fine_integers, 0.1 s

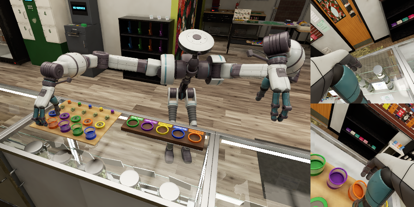R 664 -840 68, -1 0 -100, 94 -33 -1, 73, tips 21 11 153, 30 104 154, 6 106 154. L 832 173 264, 0 0 -100, -100 0 0, 119, tips 21 14 152, 30 -130 154, 6 -130 154. Base. Camera 1462 -301 678, -84 2 -54, 1 100 2
66421,-83982,6765,-25541,-18135,96,7343,2145,1117,15312,2960,10439,15439,594,10562,15450,83189,17283,26428,22210,-22210,-2,11900,2150,1361,15192,2991,-12959,15360,582,-13011,15448,0,0,0

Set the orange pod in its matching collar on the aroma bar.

66459,-83940,5382,-25532,-18135,100,6505,2144,1519,15312,2959,9882,15439,594,10058,15450,83174,17249,26445,22213,-22213,-3,11900,2150,1361,15192,2991,-12959,15360,582,-13011,15448,-2,3,1
